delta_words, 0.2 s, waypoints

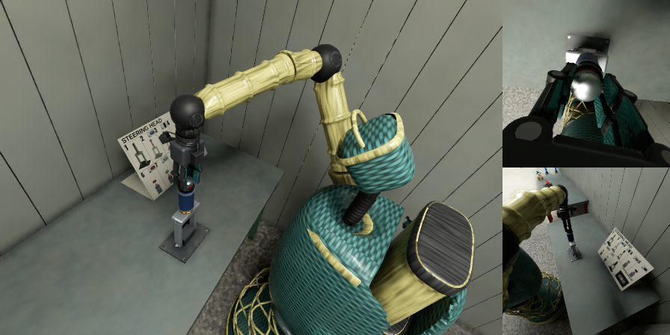R -100 547 533, -1 100 0, 60 1 80, 38. Camera 887, 12 65 75, 98 -18 0

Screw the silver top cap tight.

R left 1 up 2 cw 15 tipleft 1 close 10
